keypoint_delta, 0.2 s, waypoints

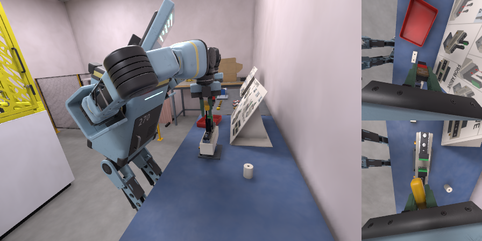R 82 215 624, 0 100 0, 100 0 -3, 17. L 160 210 905, 0 100 0, 95 0 -32, 24. Base. Camera 430, -4 35 94, 99 10 0

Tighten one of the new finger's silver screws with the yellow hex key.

R500501500519500509479500492 L500500500477499508522499493
